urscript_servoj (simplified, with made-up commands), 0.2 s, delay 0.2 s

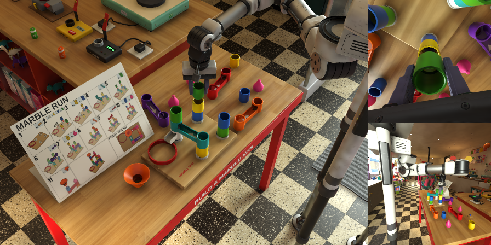R joints 52 96 -95 124 -89 82 -50, 636 63 174, 0 0 -100, 85 52 0, 41. Torso joints 673. Base. Camera 207 993 1145, 31 -59 -74, -89 -46 0
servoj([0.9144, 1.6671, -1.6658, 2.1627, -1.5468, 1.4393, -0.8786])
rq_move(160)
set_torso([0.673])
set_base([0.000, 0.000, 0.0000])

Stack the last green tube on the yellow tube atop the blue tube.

servoj([0.9071, 1.6461, -1.7063, 2.1614, -1.5867, 1.4175, -0.8705])
rq_move(183)
set_base([0.000, 0.000, 0.0001])
